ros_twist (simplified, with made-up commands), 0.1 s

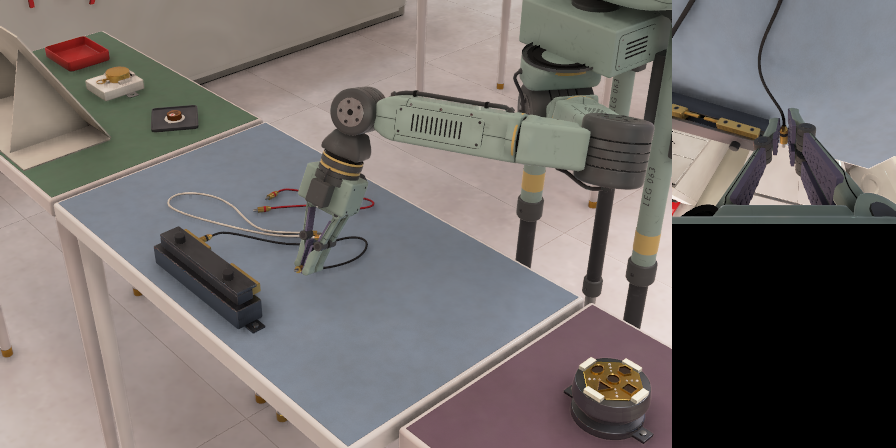R 727 -31 83, 40 -2 -92, -30 94 -15, 9. Base. Camera 1411 983 938, -49 -68 -54, -80 60 -2

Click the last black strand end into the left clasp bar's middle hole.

twist: {linear: {x: 0.033, y: -0.181, z: -0.022}, angular: {x: 0.19, y: 0.94, z: -0.71}}
gripper: {position: 0.000}
cmd_vel: {linear: {x: 0.000, y: 0.000}, angular: {z: 0.00}}
